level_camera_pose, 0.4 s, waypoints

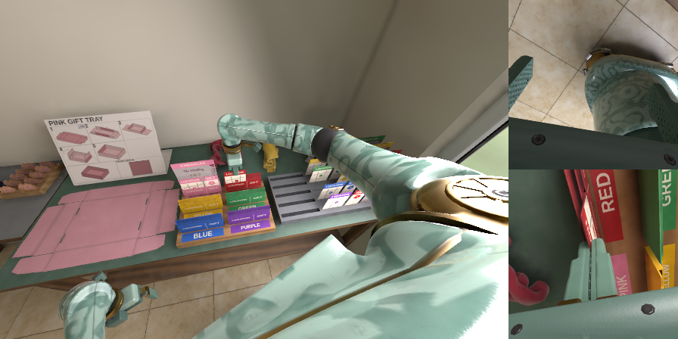R -73 507 445, 0 100 0, 18 0 -98, 0. L -383 698 35, 0 100 0, 85 0 53, 110. Base. Head -32 48. Camera 1433, 0 74 67, 100 0 0
R482627361500600500518500402000 L404674259500600500585500553110 B500500500 E500500

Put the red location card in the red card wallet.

R482629361500600500518500402000
